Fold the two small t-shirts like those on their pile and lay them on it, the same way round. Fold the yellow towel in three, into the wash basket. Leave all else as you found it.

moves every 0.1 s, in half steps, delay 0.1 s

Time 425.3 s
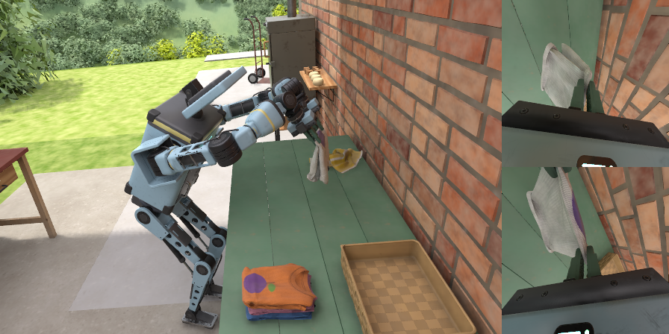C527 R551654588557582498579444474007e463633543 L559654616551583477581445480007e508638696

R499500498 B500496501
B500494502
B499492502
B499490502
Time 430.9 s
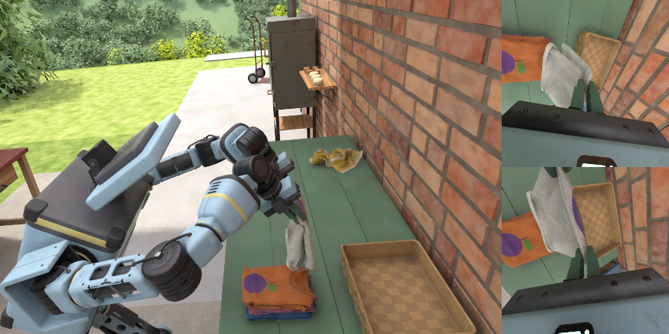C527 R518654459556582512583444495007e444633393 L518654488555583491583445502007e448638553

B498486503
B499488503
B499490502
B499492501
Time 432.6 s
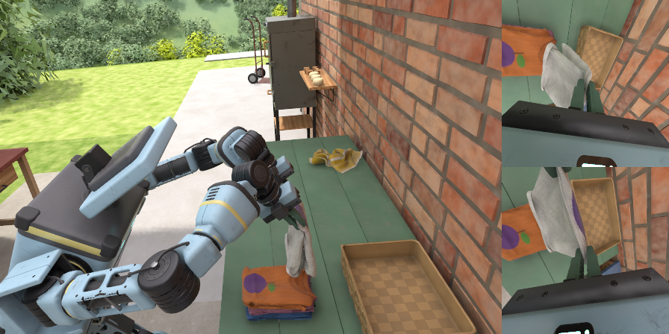C527 R517654452556582513583444496007e444633385 L517654481555583492583445503007e446638545

R516516502500500496500 L516516502500500496500
R524524502500500494500 L524524504500498494500
R528528504500500494500 L526528504500498494500
R526532504500500494500 L526530504500500494500
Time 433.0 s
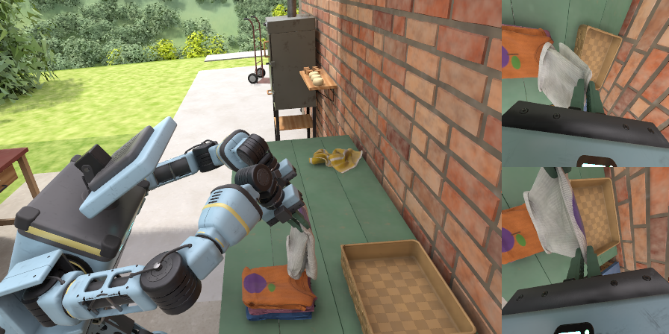C527 R520657453558581513582442496007e445635386 L520657482557581492582443503007e447640545

R522532502500500494500 L522532504500500494500
R520532502500498494500 L520532502500498492500
R518532500500498494500 L516532500500498492500
R514534500500500492500 L514536500500498494500
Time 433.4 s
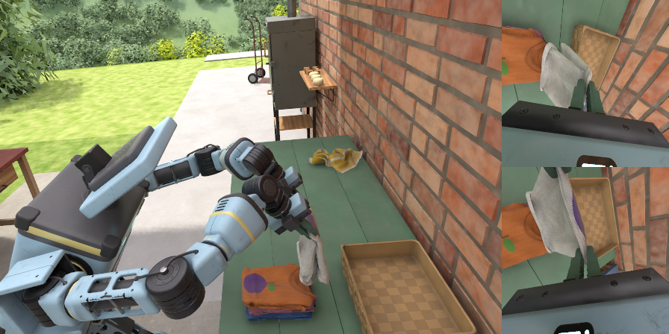C527 R525664453561578514579439496007e446639387 L525664482561579492579439503007e448644546

R510536500500500492500 L512536502500500494500
R510538500498500494500 L510538502500500494500
R510540500500500494500 L508538500500500494500
R508540500500500494500 L508540500500498494500
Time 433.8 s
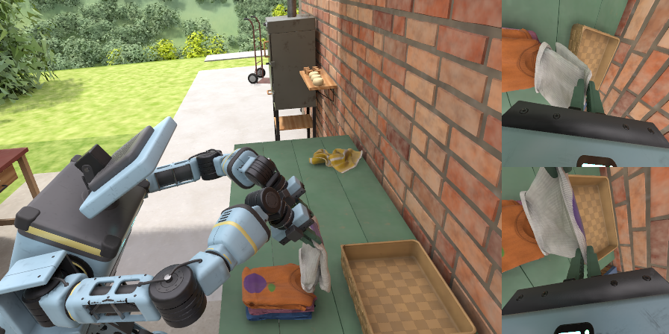C527 R528672453565575513576435496007e447643385 L528672482565576492576435503007e448649547

R504538498500500494500 L506538500500498494500
R500534500500502494500 L500534500500500494500e498514512
R492530500500502494500 L492530502500500494500
R480526500500500494500 L480528502500500494500
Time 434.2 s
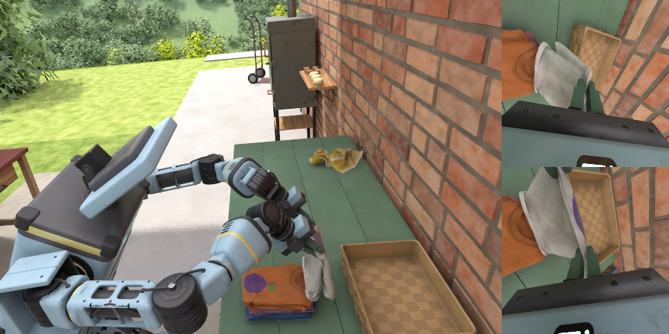C527 R529680453568572513573432495007e447648384 L529680482568573493573432504007e448654549

R470526500500500494500 L472526500500500494500
R466524498500500494500 L466524500500498494500
R464524500 L464524500500498494500
R466524500500500496500 L466524500500500496500
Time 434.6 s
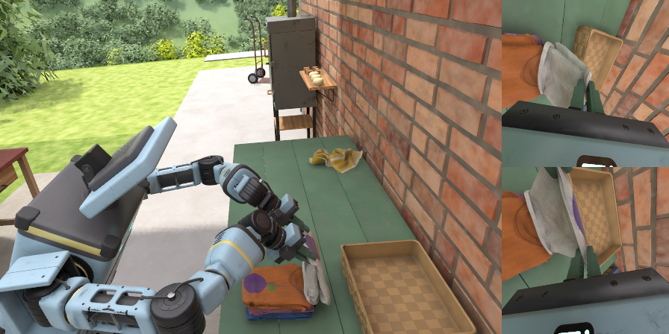C527 R524686453571569513570429495007e446651379 L523686482571570493570429504007e447657553

R468524500 L468522500500500496500
R468524498500500496500 L470524500
R468522500 L468524500500500498500
R468522500500500498500 L468522500500500496500
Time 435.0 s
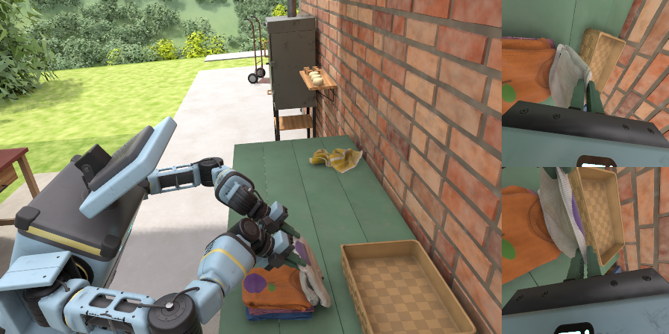C527 R516691453573567513568427495007e445654375 L516691482573568493568427504007e446661557

R468522500498500496500 L468522500
R468522500e496504490 L468522500500500498500
R470520500500500498500 L470518500500500496500
R476514500 L476514500
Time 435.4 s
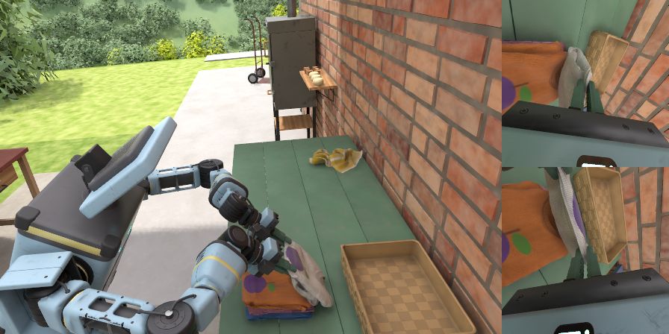C527 R509696453574566513566425495007e444656373 L509696482575566493567426504007e444664560

R484510500500500498500 L486510500
L494504500
hold
hold
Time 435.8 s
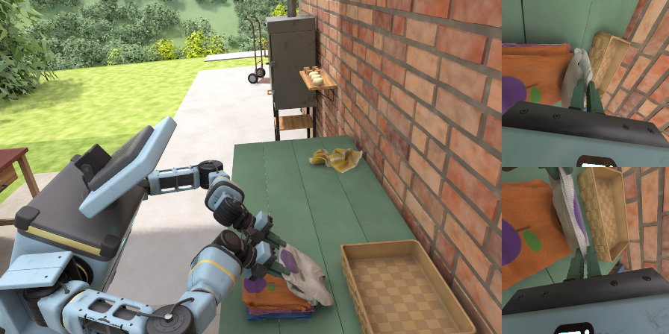C527 R506698453575564513565425495007e444657372 L505698482575565493566425504007e444666561

hold
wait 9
R504496498 L504496500
R508492498 L508492500
R512488500500500502500 L512486500e504484494
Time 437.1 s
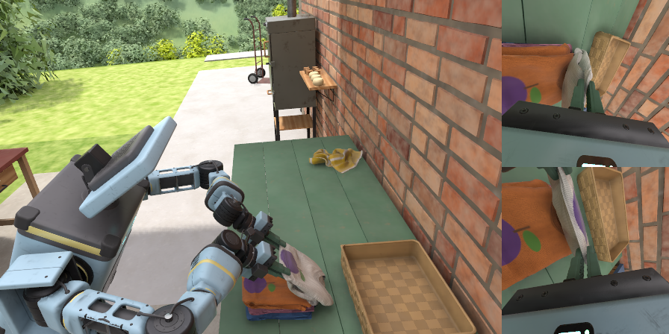C527 R506698453575565513566425495007e444657372 L505698482575565493566425504007e444666561

R514484500 L514482500
R512480500 L514480500500498502500
R510480498 L512480500
R508480498500500502500 L508480500
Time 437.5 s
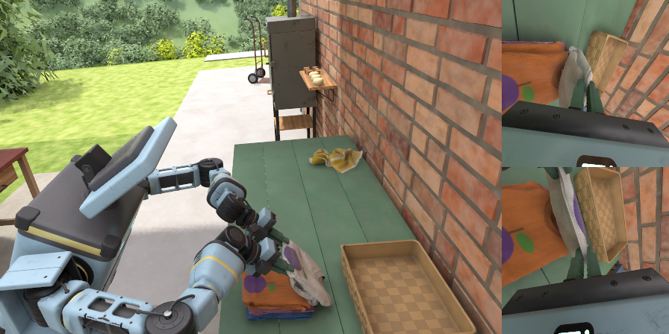C527 R509694453575565513566425495007e444655373 L509694482575566493566425504007e445663560

R506480500 L504480500
R504480500 L502478500
R502480500 L502480500
R500478500 L500480500
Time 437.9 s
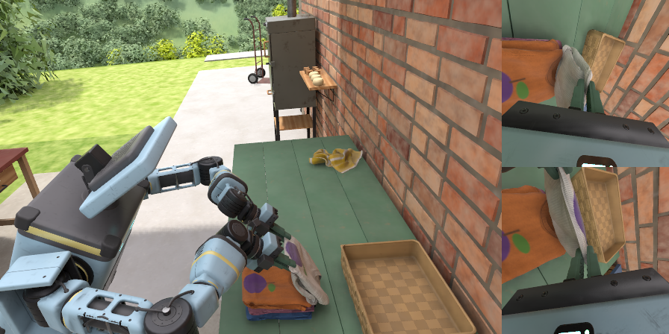C527 R510690453574566513567426495007e444653373 L510690482575566493566425504007e445661559

R498478500 L498480500
R496482500 L498482500
R498488500 L498486500
R498494500 L498492500
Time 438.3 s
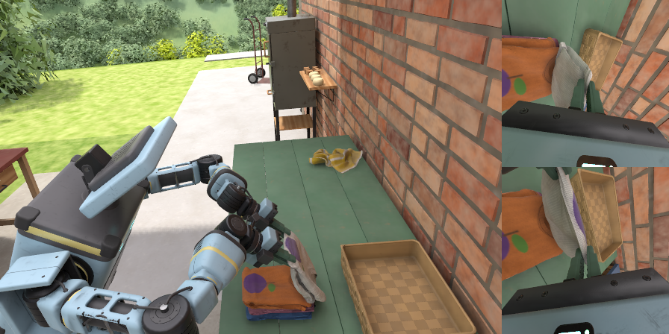C527 R510685453574566513567426495007e444651373 L510686482575566493566425504007e445659559

hold
hold
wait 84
R494504500 L494502500
R486506498 L486506500
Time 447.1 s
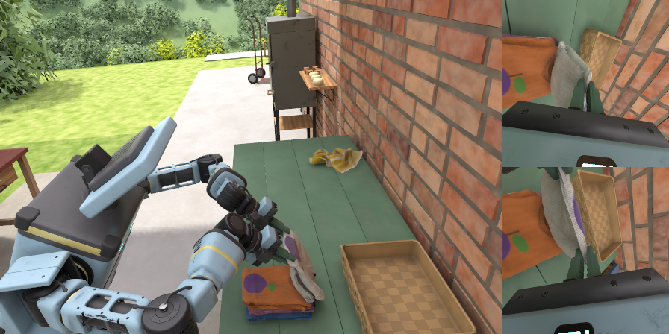C527 R510685453574566513567426495007e444651373 L509685482575566493566425504007e445658559

R478510498498502498500 L478512502
R474514500498502496500 L472516502498500498500
R472518500e498506494 L470518500
R472518498500500498500e496504490 L472518500500500498500
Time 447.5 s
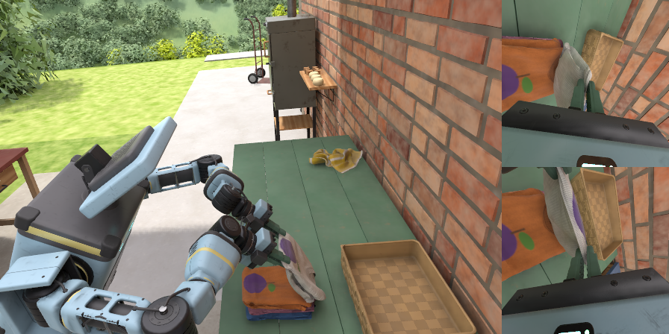C527 R505687453575565512566425495007e443652372 L505687482575566493566425504007e444660560

R472518500500500496500e498506494 L472518500500500498500
R472520500e498508494 L472518500500500496500e496506510
R474522500500500498500 L474524502
R476518500 L476520500500500498500
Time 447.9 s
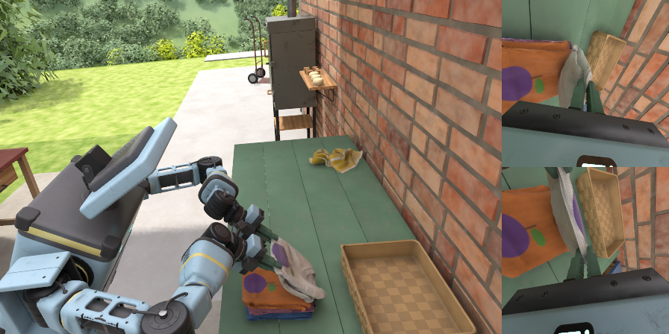C527 R500691453576564512565424495007e443653371 L500690482576565493565424505007e444662562

R476526500500500498500 L476526500
R476526500 L478524500500500498500
R476526500500500498500 L478524500
R478526500500500498500 L476526500500500498500
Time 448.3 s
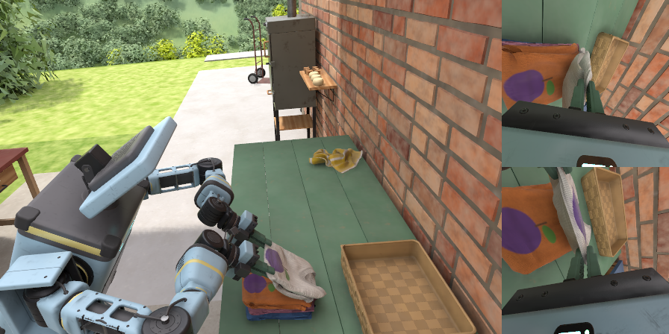C527 R494696453577563512563423495007e443656370 L494696482577563492564423504007e443665563

R478526500500500498500 L478526500500500496500
R478526498500502496500 L478526500
R478526500 L478526500
R478526500 L478526500500500498500
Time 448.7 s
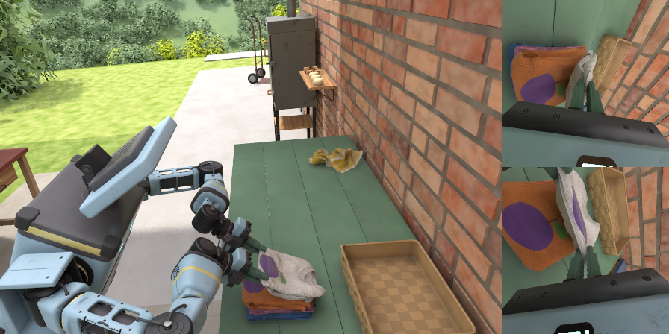C527 R489702453578561512562422494007e442660370 L489702482578562492562422504007e442669564

R478526500 L478526500
R478526500 L478526500
R478526500500500498500 L480526500
R478526500e500512502 L480528500500500498500e498512498
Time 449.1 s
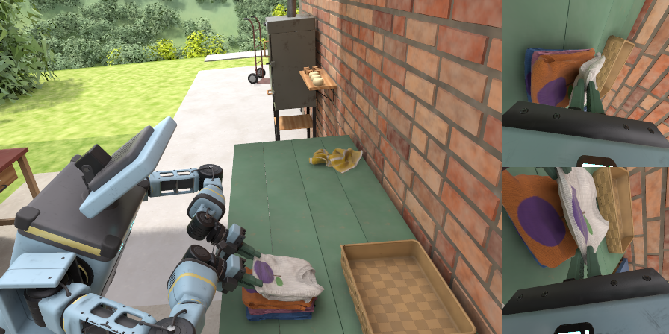C527 R484707453579561512562421494007e442664370 L484707482579561492562421504007e442672564

R480528500 L478528498
R480526500498500498500 L480526500
R482522500 L484522500
R488514500 L488516500
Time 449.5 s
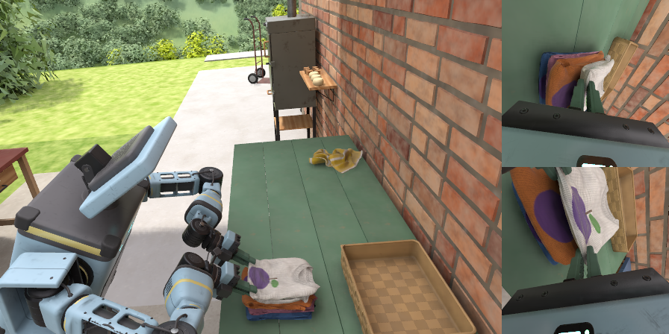C527 R480713453579560512561421494007e442668371 L479713482579561492561421504007e441676564

R494508500 L494506500
hold
hold
hold
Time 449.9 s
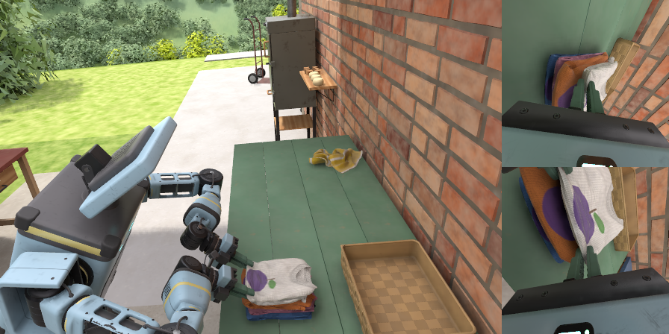C527 R478715453579560511560421494007e442669371 L478715482579561492561421504007e441677563

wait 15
R496500500502498500504 L496502500502498498505
R492500500502498500519 L494502500502498498520
R490496500 L490498498
R488492500500498500503 L488494500500500498500
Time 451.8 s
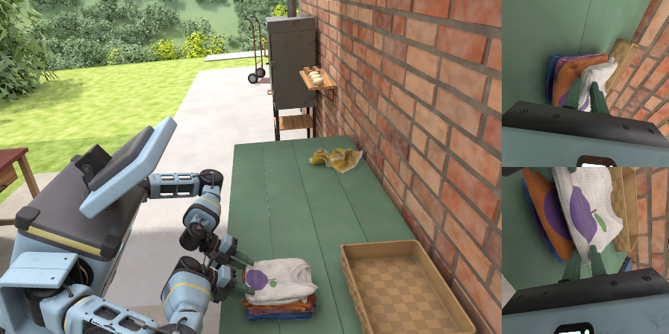C527 R477715453579560513560421494025e442669370 L477715482580560493561420504026e441677563

R488492500 L488492500
R488494500 L488494500
R488496500 L486494500
R486496500 L486496500500500500503
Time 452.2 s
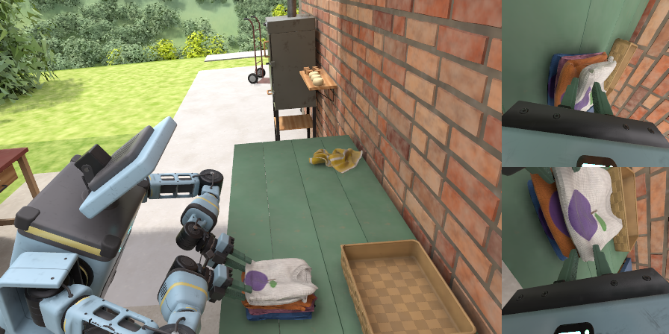C527 R475714453579560513561421495028e442669370 L475714482580559493560420504027e441678562

R484496500 L484496498
R484496500 L484498500
R484498500 L484498500
R484498500 L484500500
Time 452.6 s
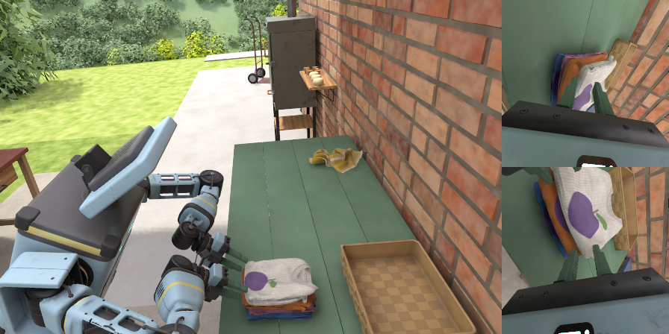C527 R471713453579560513561421495028e442669370 L471713482580559493560420504030e441678562

R486500500 L486500498
R488498500 L488498500
R486490494500500504500 L486490506500500504500
R482480486500500508503 L482480514500500510500e500482512
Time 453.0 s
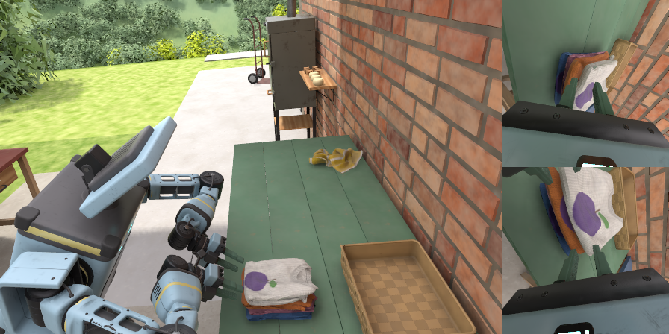C527 R468713453579560513561421495028e442670371 L468713482580559493560420504030e441679561

R484470476500500514500e492466472 L482468524500500514500e496472524
R486462466498500520500 L484462534500500518503e490470534
R494460460496500522500 L492460540502500522500e486466542
R500462456494502522500 L498462544502500522500e482464544
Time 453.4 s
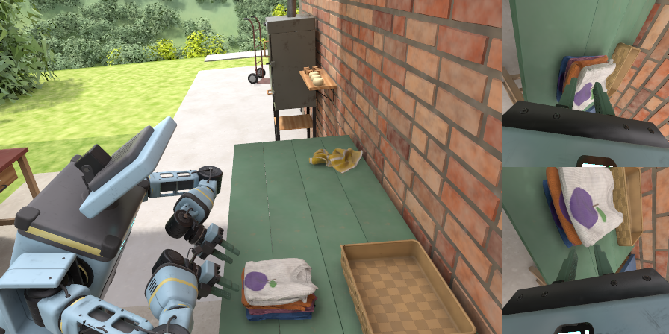C527 R465706448573567513568427495031e440663365 L465706487574567493567426504033e440674566

R506462452494502522500 L504462546502500522500e480462546
R508462452494500522503 L508464550502500522500e476464546
R514464448494500522500 L512464552502500522500
R520466446494502520500 L516466554502498522503
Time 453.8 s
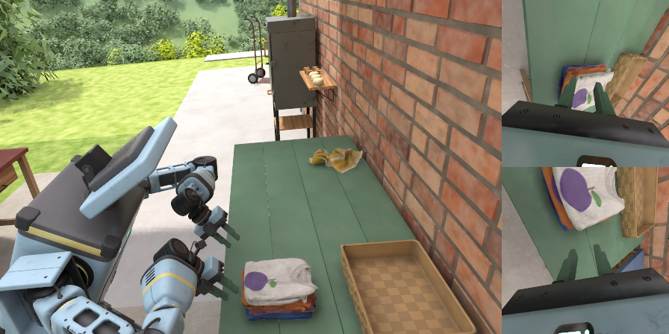C527 R466698438561579510579439498034e434655355 L465698497562578494579438503033e436666576

R520476454496502516500 L516474546502498518500
R516484466496500512500 L516482534502500512500
R510492480498500508500 L510492518
hold
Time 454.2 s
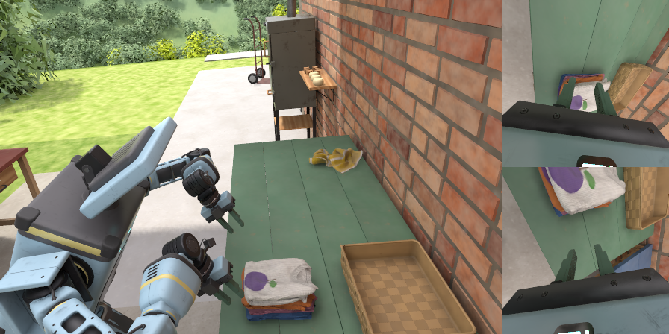C527 R469693428551586506586449500034e429651349 L468692507551586496586449502036e431661584

R500500500 L500500500500500500500
hold
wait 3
B500501500
B501503500
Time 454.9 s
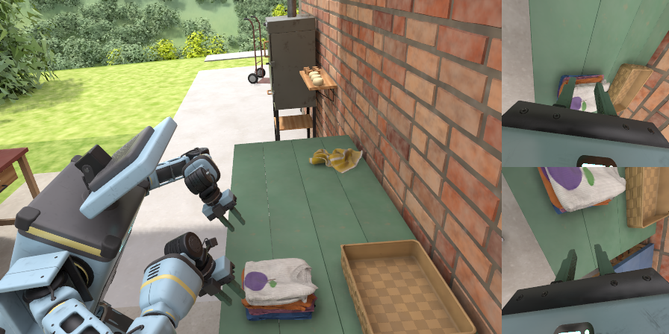C527 R470692427550587506587450500034e428651348 L469692507551586496586449502036e430661584

B502505500
B502507500
B502508500
B502509500
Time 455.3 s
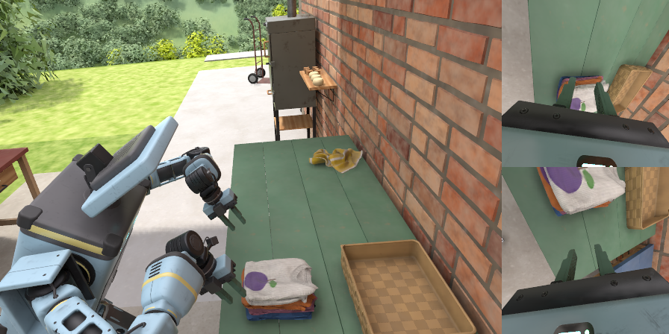C527 R471692429550587506587450500034e429651350 L470692509551586496586449502036e431661586

B503511500
B504513500
B504514500
B504516500
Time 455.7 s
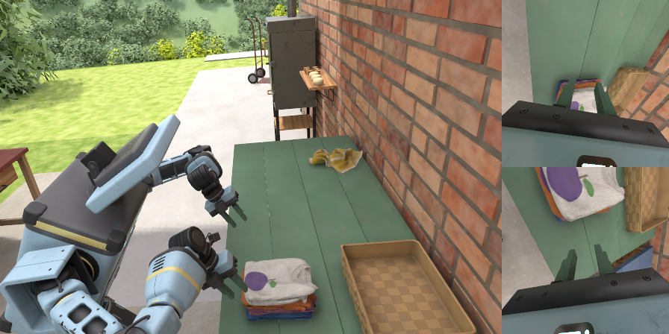C527 R472692434550587506587450500034e430651355 L471692514551586496586449502036e432661591

B505517500
B505518500
B506520500
B506522500
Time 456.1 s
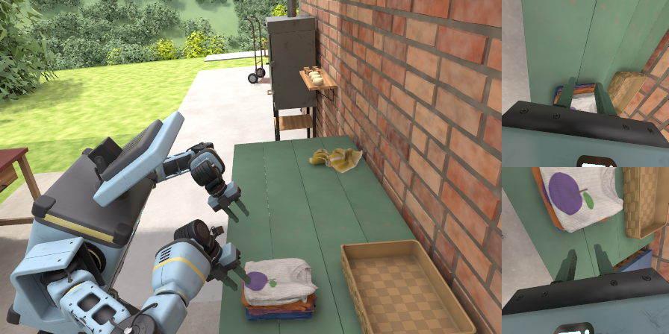C527 R473692440550587506587450500034e432651362 L472692520551586496586449502036e434661598

B506523500
B507524500
B507525500
B507527500
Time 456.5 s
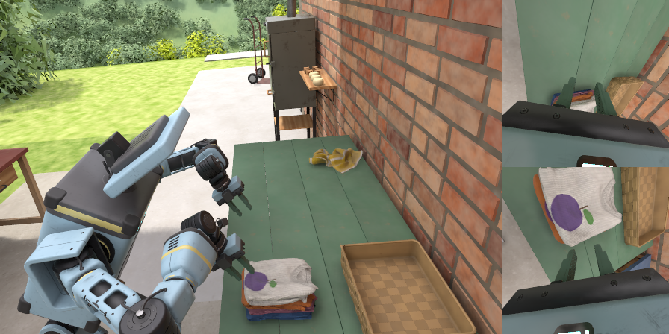C527 R476692451550587506587450500034e435651372 L475692531551586496586449502036e437661608

B508528500
B508529500
B509530500
B509531500
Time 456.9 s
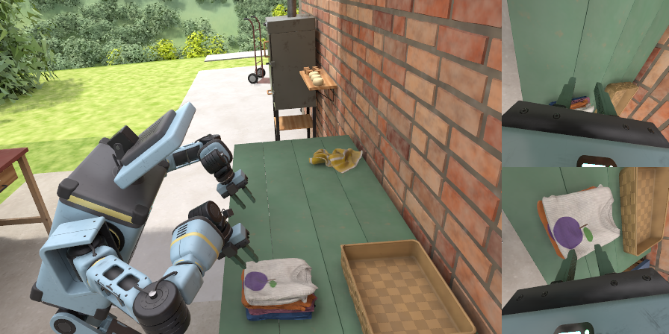C527 R480692463550587506587450500034e438651384 L479692543551586496586449502036e440661620

B509532500
B509534500
B509535500
B510535500
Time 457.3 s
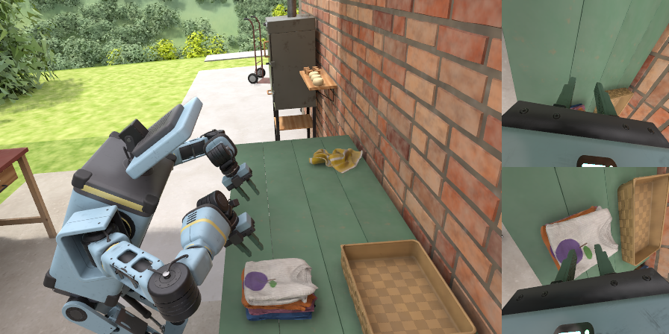C527 R484692477550587506587450500034e442651398 L483692557551586496586449502036e444661634

B510536500
B510537500
B511537500
B511538500
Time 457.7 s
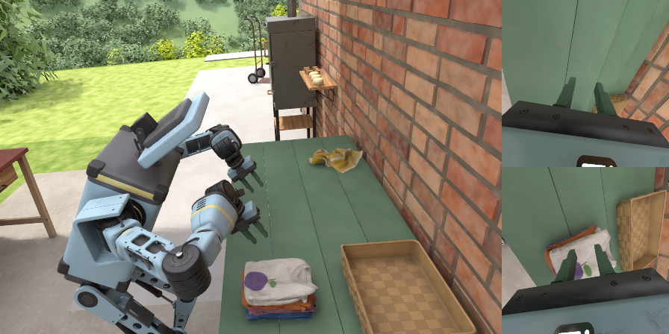C527 R488692491550587506587450499034e446651414 L487692571551586496586449502036e448661650

B511539500
B511539500
B511540500
B511540500
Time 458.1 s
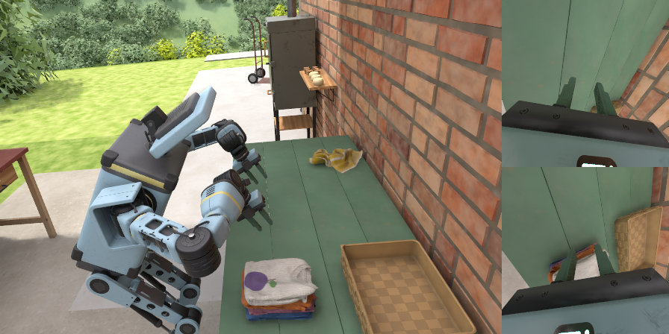C527 R493692509550587506587450500034e451651430 L492692590551586496586449502036e453661667

B511541500
B511541500
B511541500
B512541500
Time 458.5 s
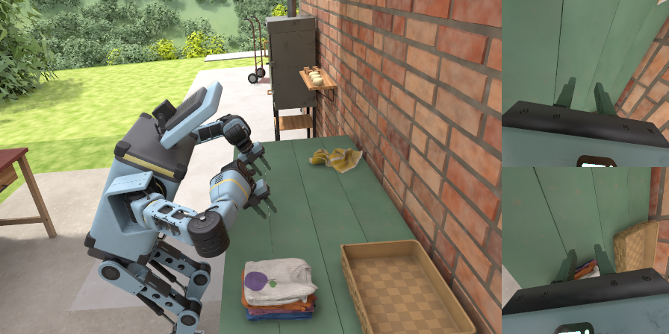C527 R498692527550587506587450500034e456651448 L497692607551586496586449502036e458661684

B512541500
B512541500
B511542500
B511542500
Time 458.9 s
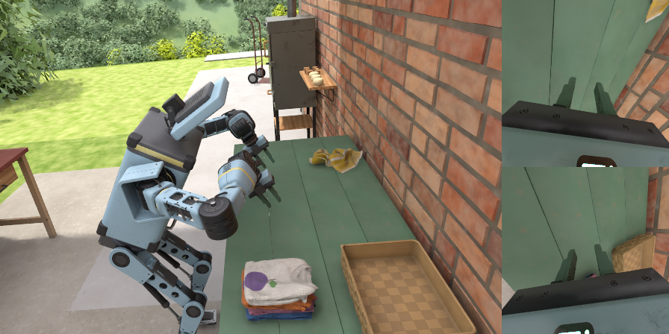C527 R503692545550587506587450500034e461651466 L502692625551586496586449502036e463661702

B511541500
B512540500
B512540500
B511540500
